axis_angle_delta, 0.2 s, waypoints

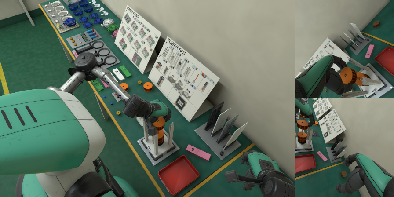R 448 -363 333, 0 0 -100, 84 54 1, 66, tips 15 6 124, 24 87 125, 7 87 125, -10 40 66, -21 39 60. L 416 -1 238, 3 12 -99, -98 22 0, 49, tips 15 -13 124, 23 -77 126, 6 -78 126, -10 -40 61, -21 -40 55. Base. Camera 102 -333 985, 38 48 -79, 76 -65 -4

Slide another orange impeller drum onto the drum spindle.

right position: 0.0 0.0 0.0; gripper: 6.7; thumb: 0.0 -0.1 0.0; index: 0.0 0.0 0.0; little: 0.0 0.0 0.0
left position: 0.0 0.0 -3.0; rotation: -0.07 -0.74 0.66 0.7; gripper: 3.4; thumb: 0.1 -1.6 -0.2; index: -0.1 0.8 -0.1; middle: 0.0 0.8 -0.2; ring: 0.0 0.0 0.0; little: 0.1 0.0 0.0
base: 0.0 0.0 0.0
